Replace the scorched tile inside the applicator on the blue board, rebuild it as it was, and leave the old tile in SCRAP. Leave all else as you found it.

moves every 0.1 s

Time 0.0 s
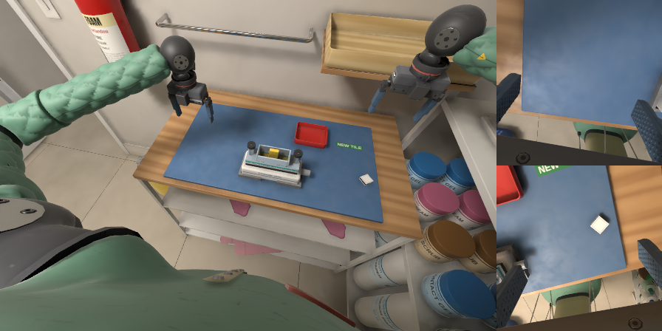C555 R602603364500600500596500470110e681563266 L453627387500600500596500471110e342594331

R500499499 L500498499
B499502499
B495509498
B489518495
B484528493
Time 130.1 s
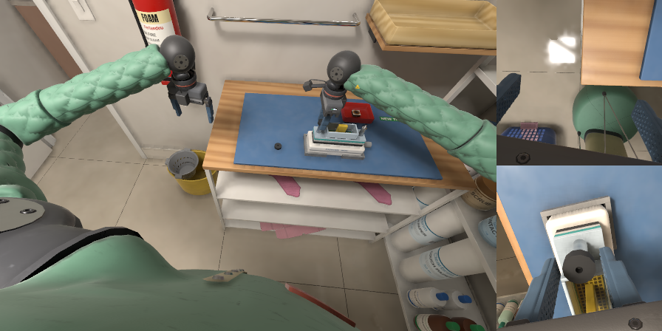C555 R567638390500600500500500600040e653594299 L453627387500600500596500471110e342594330

R501498499501441500500
R501499499501442500500
R500499499500441500500
R500498499500441500500
R500498499500441500500
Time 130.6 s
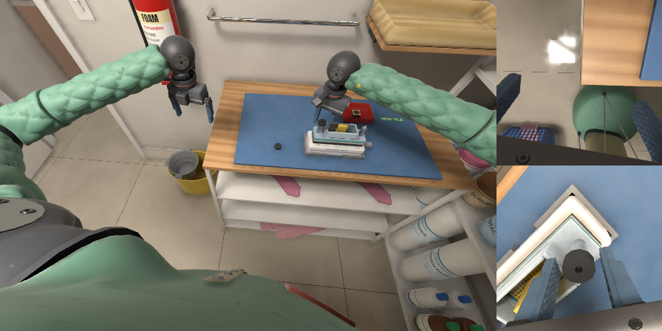C555 R567638391500600500414500551040e655586300 L453627387500600500596500471110e342594331

R501499498500442501500
R501499498500442501500
R501498499500442500500
R500498498500442500500
R500498499500443500500e498489506
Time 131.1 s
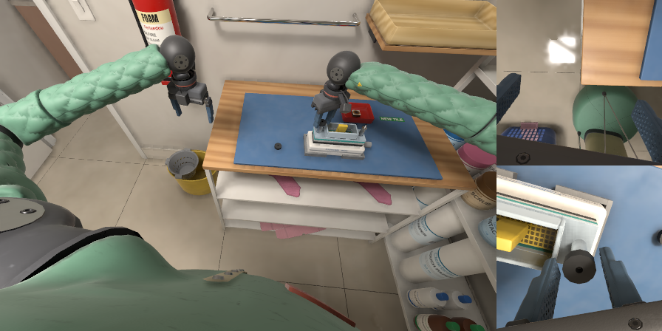C555 R567638390500600500412500453040e656581301 L453627387500600500596500471110e342594331

R501499499501442501500
R501499499501443500500
R501498498500442500500
R500498499500443500500
R501499499500443500500
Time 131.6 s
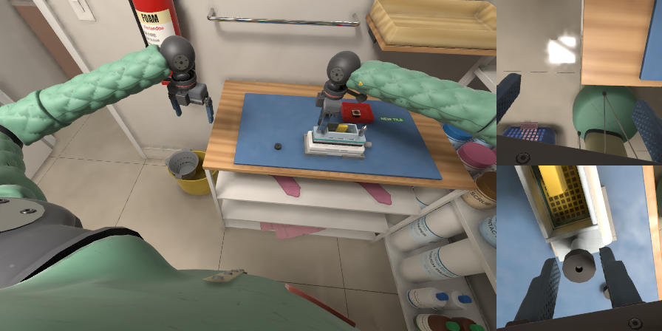C555 R567638391500600500494500400040e657575302 L453627387500600500596500471110e342594330

R501499499500442500500
R501498499500443500500
R500498498500443500500e497491506
R501498498500442500500
R501498499500443500500
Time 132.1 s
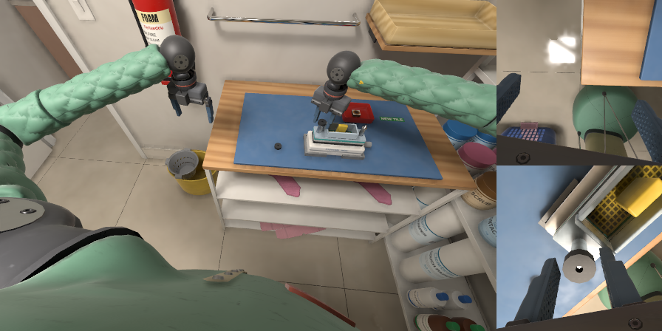C555 R567638391500600500582500443040e658570303 L453626387500600500596500471110e342594330

R501499499500444500500
R500499499500448500500
R500498499500456500500
R500499498500469500500
R501498498500481500481
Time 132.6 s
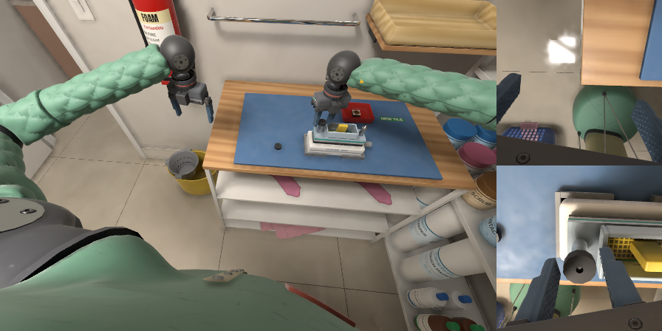C555 R567638391500600500599500517040e658567303 L453626387500600500596500471110e342593330

R501499498500490500500
hold
hold
hold
R501499499500514500500
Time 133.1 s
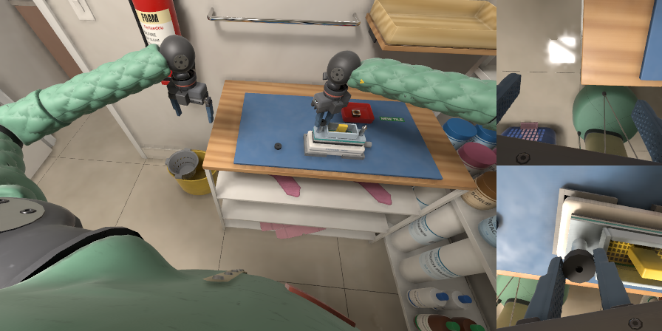C555 R567638390500600500596500530029e658567303 L453626387500600500596500471110e342594331

R501499499500536500500
R501499499500552500490e496506503
R501499499500556500500
R501499499500558500500
R501499499500558500500
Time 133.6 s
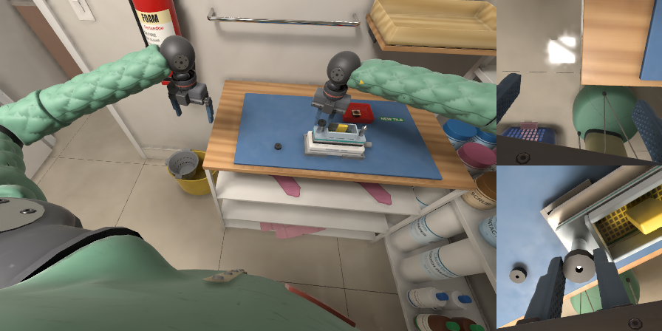C555 R567638391500600500587500450029e658570303 L453627387500600500596500471110e342594331

R501499499500559500500
R501499499500558500500
R501499499500556500500
R501499499500558500500
R501499499500558500500
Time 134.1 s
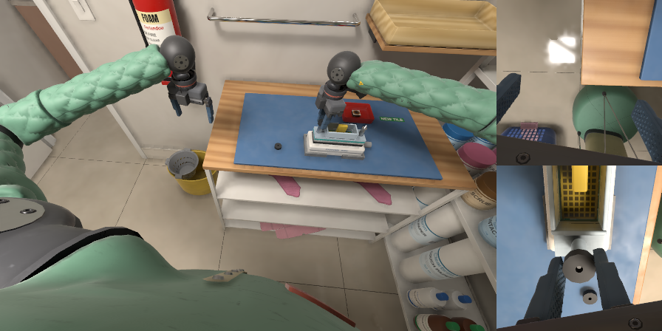C555 R567638391500600500502500400029e657575302 L453627387500600500596500471110e342594331

R501499499500557500500e495509503
R501499499500557500500
R501499499500557500500
R501499499500558500500
R501499499500557500500
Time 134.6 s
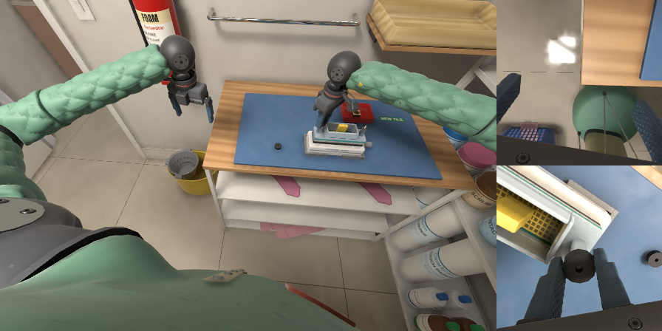C555 R567638391500600500417500445029e657579301 L453626387500600500596500471110e342594331

R501499499500559500500
R501499499500558500500
R501499499500557500500
R501499499500558500500e494511502
R501499499500558500500
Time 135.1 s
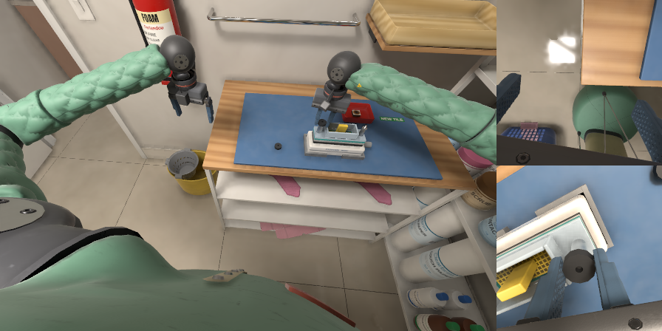C555 R567638391500600500410500543029e656586300 L453626387500600500596500471110e342594331

R500499499500557500500
R500499499500558500500
R500499499500558500500
R501499499500561500500
R501499499500560500500
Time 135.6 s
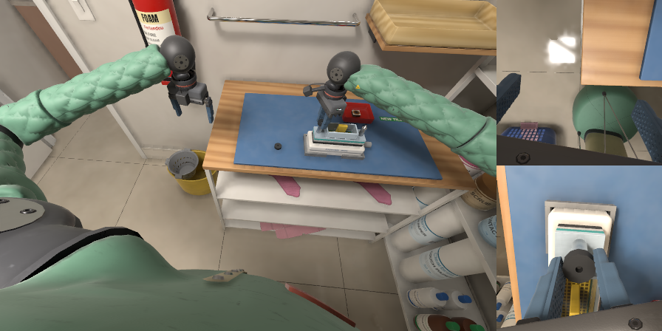C555 R567638391500600500491500600029e654593299 L453627387500600500596500471110e342594331

R501499499500549500500
R501499499500526500500
R501499499500508500500
hold
hold
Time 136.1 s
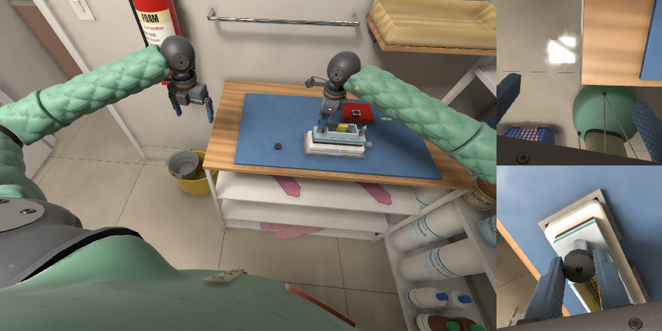C555 R567638391500600500535500593029e653597298 L453627387500600500596500471110e342594331

R501499499500500500511
hold
hold
hold
R500498498500489500500
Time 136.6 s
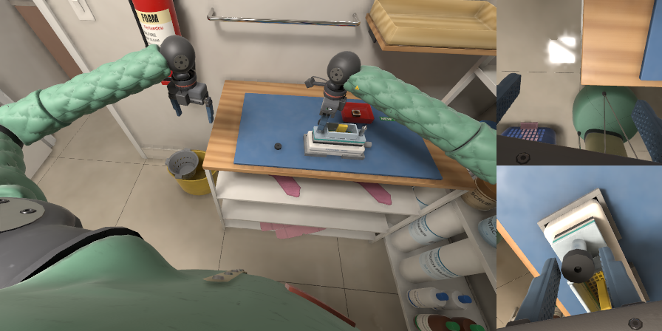C555 R567639391500600500535500594040e652597298 L453627387500600500596500471110e342594330

R500498498500467500500
R500498498500448500500e502485506
R500499498500441500500
R501498499500441501500
R501499499500441501500
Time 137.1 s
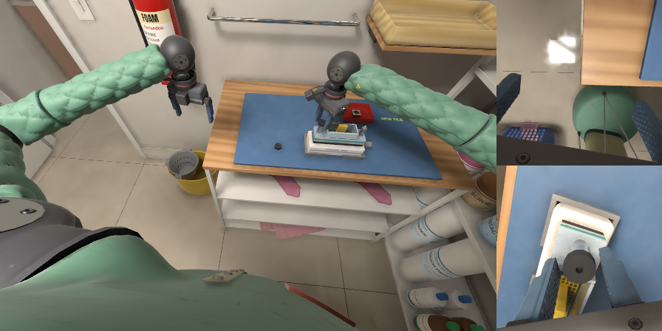C555 R567638390500600500448500585040e655590299 L453627387500600500596500471110e342594331

R501498499500441500500
R500498499501441500500
R500498499501442500500
R500499498500442500500
R500498498500442500500e499487506
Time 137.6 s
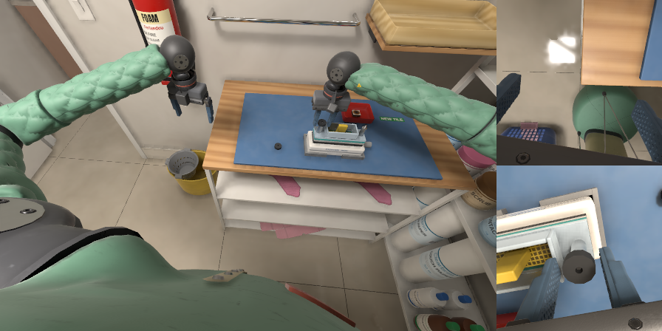C555 R567638391500600500400500499040e656584300 L453626387500600500596500471110e342594331

R501498499500442501500
R501499499500442501500
R501499499500443500500
R501499499500443500500
R501498499500443500500
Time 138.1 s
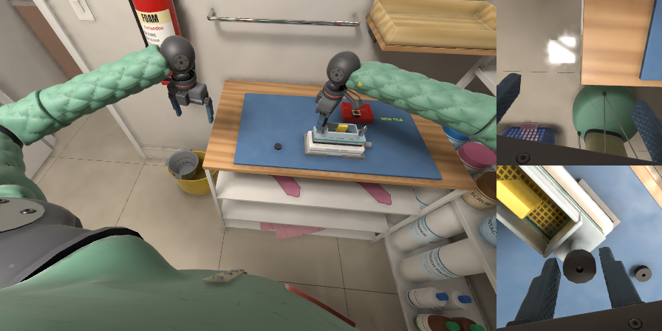C555 R567639391500600500449500414040e657578301 L453627387500600500596500471110e342594330

R500498498500442500500
R500498498500443501500
R501499498500444501500
R501498499501443500500e498490505
R501498499501443500500
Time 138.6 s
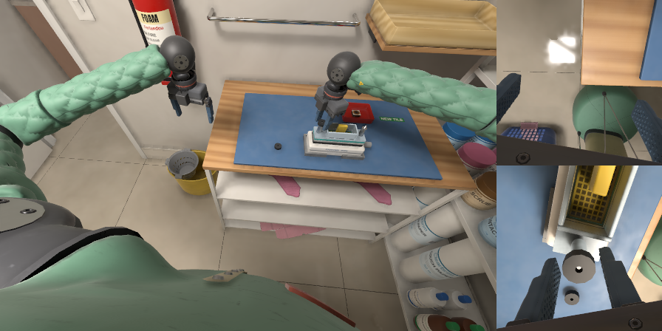C555 R567638391500600501546500411040e657573302 L453627387500600500596500471110e342594330

R500498499500442500500
R501499499500442500500
R500499499500443500500
R501499498500446500500
R501498499500455500500
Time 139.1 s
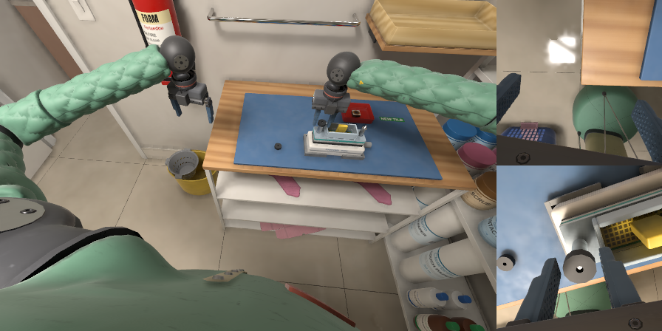C555 R567639390500600500599500488040e658569303 L453627387500600500596500471110e342594330

R501498499500467500500
R500499499500478500500
R500499498500489500481
R501499498500496500500
R501498498500499500500
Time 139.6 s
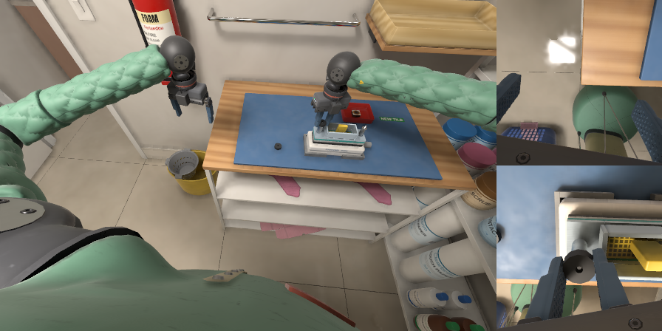C555 R567639390500600500599500516027e658568303 L453627387500600500596500471110e342594330

hold
R501498499500510500500
R501498499500531500492
R501498499500549500500e496507503
R501498499500558500500
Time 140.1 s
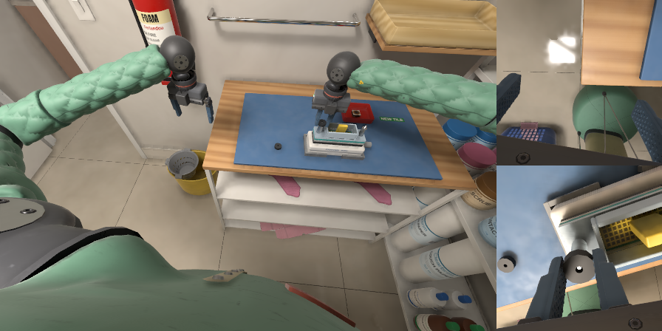C555 R567639390500600500595500469027e658569303 L453627387500600500596500471110e342594330

R501498499500558500500
R500498499500559500500
R500498499501557500500
R500498499501558500500
R501498499500560500500e496509502
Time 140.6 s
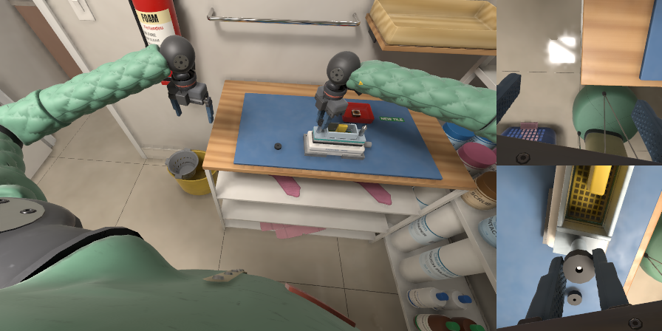C555 R567639390500600500523500403027e657574302 L453627387500600500596500471110e342594330

R501498499500560500500
R501498499500560500500
R501498499500560500500
R501498499500559500500
R501498499500560500500
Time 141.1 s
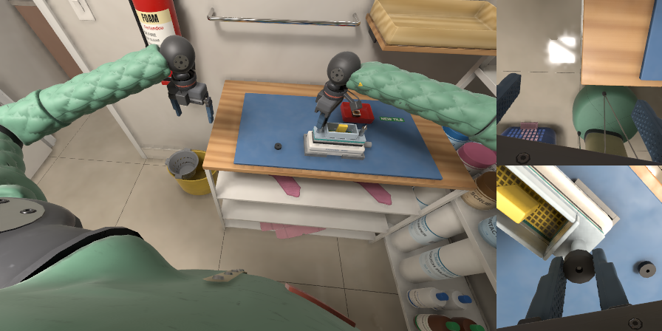C555 R567639390500600500427500432027e657578301 L453627387500600500596500471110e342594330

R500498499500560500500
R500498499500561500500
R501498499500559500500e494512502
R501498499500559500500
R501498499500560500500
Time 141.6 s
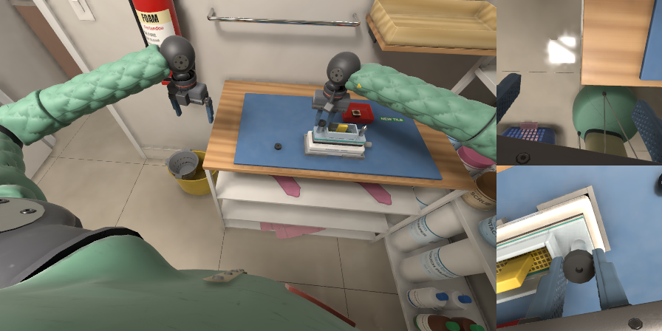C555 R567639390500600500405500531027e656584300 L453627387500600500596500471110e342594330

R501498498500559500500
R501498498500559500500
R501498498500560500500e493513502
R501498498500560500500
R501498498500559500500
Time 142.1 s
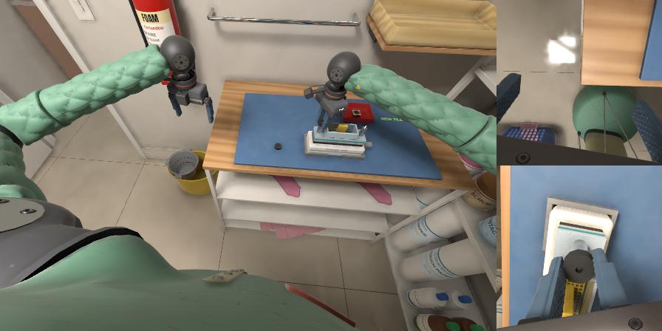C555 R567639390500600500479500598027e655591299 L453627387500600500596500471110e342594330

R501498498500560500500
R501498498500556500500
R501498498500537500500
hold
hold
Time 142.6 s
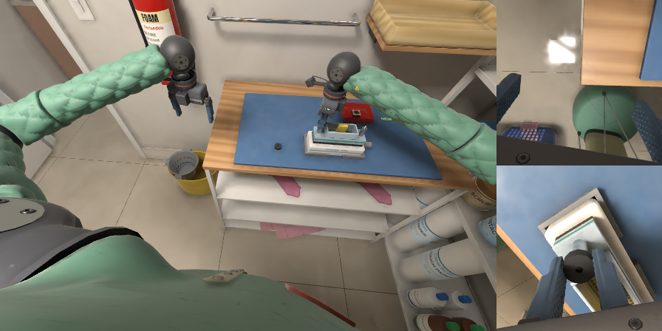C555 R567639390500600500542500591027e653597298 L453627387500600500596500471110e342594330

R501498498500500500500
hold
hold
R501498498500499500513
hold
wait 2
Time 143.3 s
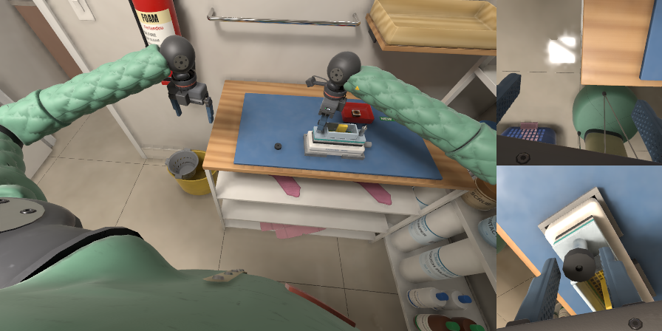C555 R567638390500600500542500591040e653597298 L453627387500600500596500471110e342594330

R500499499500496500500
R500499499500477500500
R500499499500455500500
R501499499500444500500
R501499499500441500500e502484506
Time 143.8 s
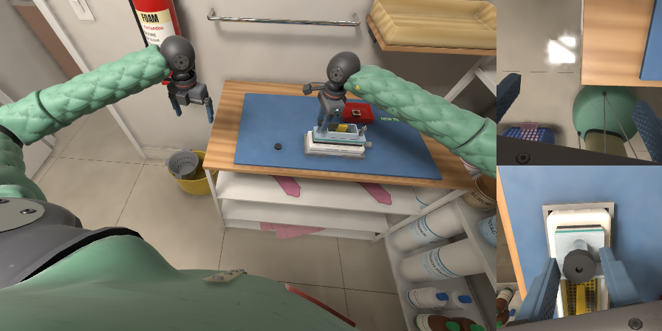C555 R567639391500600500482500598040e654593299 L453627387500600500596500471110e342594330

R501499498500441501500
R500498498500440501500
R500498499500442500500
R500498499501441500500
R500498499500443500500
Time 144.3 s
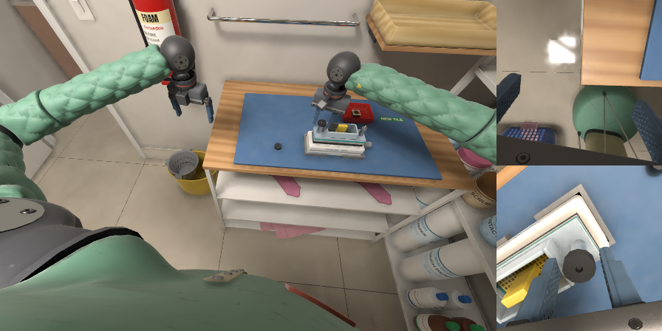C555 R567639390500600500406500534040e656586300 L453627387500600500596500471110e342594330

R501499498500443500500
R501498499500443500500
R501499498500443500500e499487506
R500498499500443501500
R501498499500443501500
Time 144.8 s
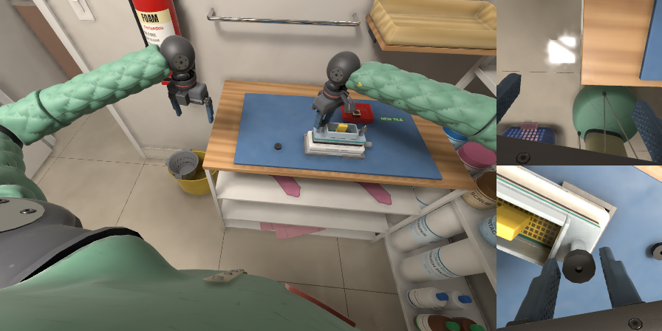C555 R567639391500600500422500438040e657579301 L453627387500600500596500471110e342594330

R501499499500443500500
R501498499501442500500
R500498499500443501500
R501499498500442500500
R501498498500444500500
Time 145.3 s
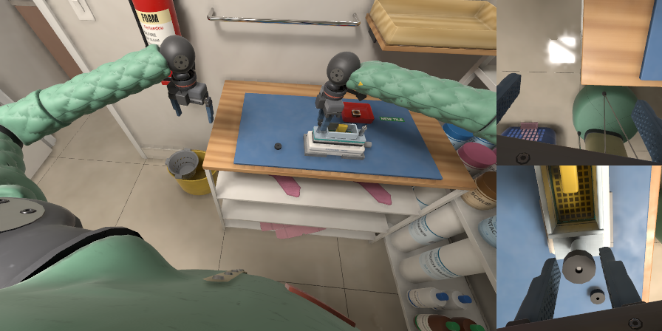C555 R567639390500600500511500401040e657574302 L453627387500600500596500471110e342594330

R501498499500443500500
R500499499500442500500
R500499499500443500500
R500498499500442501500e497492505
R501498498500445501500
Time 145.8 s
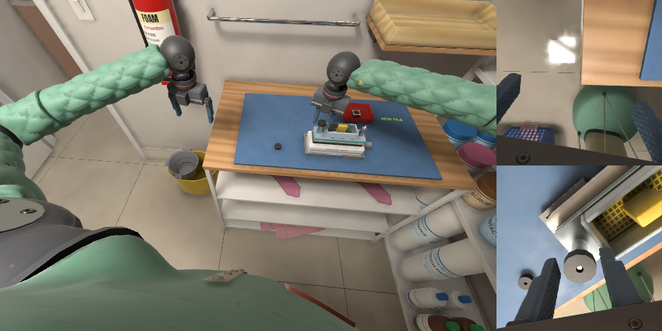C555 R567639391500600500590500457040e657570303 L453627387500600500596500471110e342594330

R501499498500451500500
R501499498500461500500
R500498499500474500500
R501498499500485500481
R501498499500493500500
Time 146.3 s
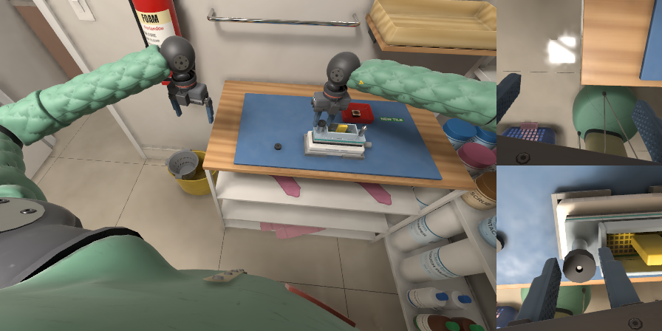C555 R567639390500600500600500508029e658568303 L453627387500600500596500471110e342594330

hold
hold
R501499499501504500500
R501499499501523500500
R501499499500543500490
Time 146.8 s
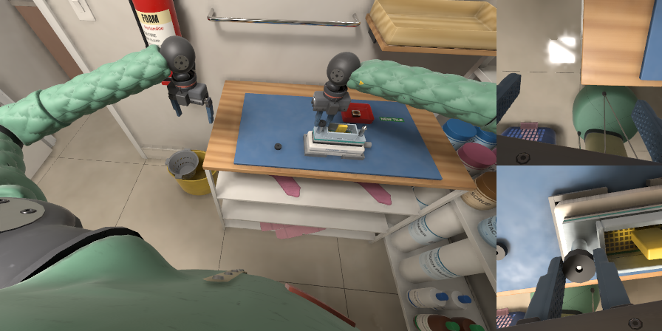C555 R567639391500600500599500488029e658568303 L453627387500600500596500471110e342594330

R501499499500555500500
R501499499500556500500e496508503
R501499499500556500500
R501499499500558500500
R501499499500558500500
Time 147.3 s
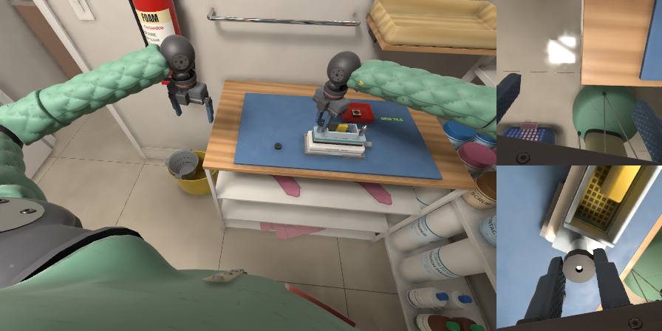C555 R567638391500600500543500410029e658572302 L453626387500600500596500471110e342594331

R501499499500559500500
R501499498500558500500
R501499498500558500500
R501499498500559500500e495510502
R501499498500559500500
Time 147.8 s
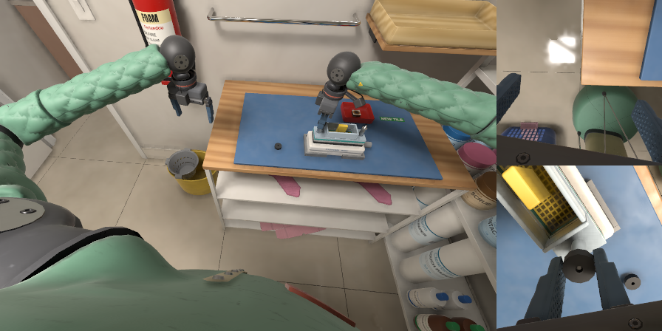C555 R567639390500600500455500411029e657577301 L453627387500600500596500471110e342594330

R501499498500560500500
R501499498500559500500
R501499498500559500500
R501499498500560500500
R501499498500561500500e494512502
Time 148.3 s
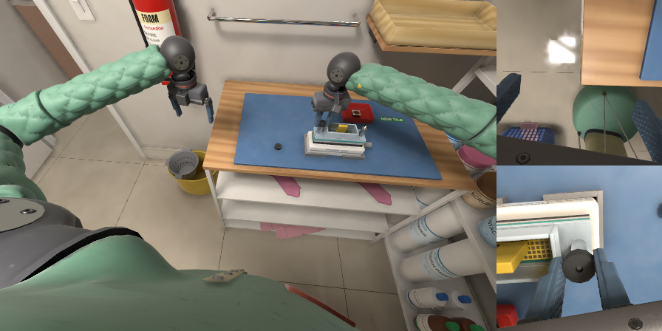C555 R567639390500600500400500506029e656583300 L453627387500600500596500471110e342594330

R501499498500561500500
R501499498500559500500
R500499498500559500500
R500499498500559500500
R500499498500545500500
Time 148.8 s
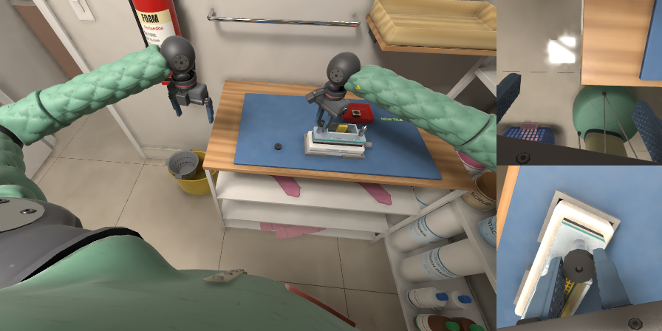C555 R567639390500600500455500589029e655589299 L453627387500600500596500471110e342594330

R501499498500523500500
hold
hold
R501499498500500500515
hold
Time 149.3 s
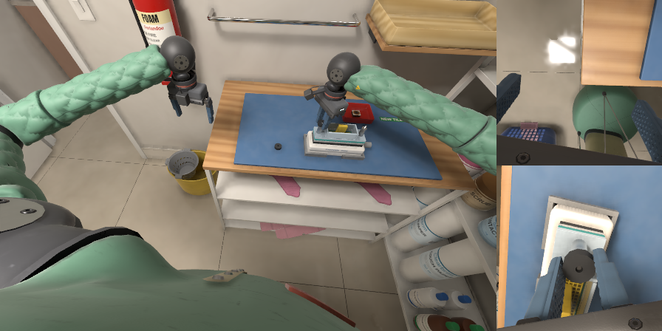C555 R567639391500600500465500594029e655591299 L453627387500600500596500471110e342594330

hold
hold
hold
R499493499
R499485499
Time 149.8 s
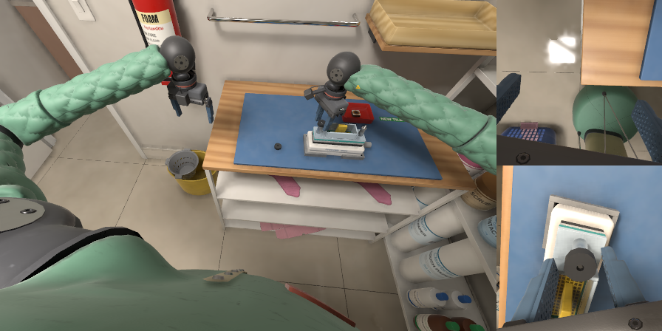C555 R567638390500600500465500594044e654591299 L453627387500600500596500471110e342594330

R495482497500491501500
R487486492500478501503
R475493489500463500500e491492514
R465498488500452500500e486492519
R460506491500444500500
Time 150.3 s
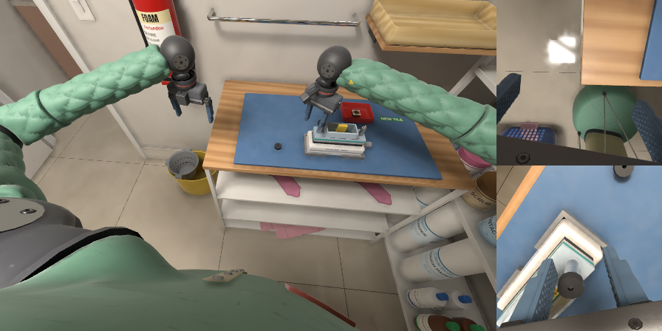C555 R555634387500600500420500560047e652586304 L453627387500600500596500471110e342594331

R461517495500440500500
R466525501501440500500
R469531504500440501500
R472533504500441501500
R473534504500440500500
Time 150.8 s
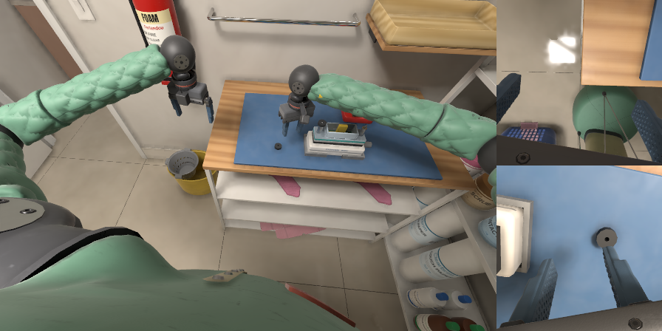C555 R539649388500600500408500460047e642587313 L453627387500600500596500471110e343594330

R475531502501445500500
R477527500501451501500
R485521498500466501500
R492516498500482500500
R499509499501494500500
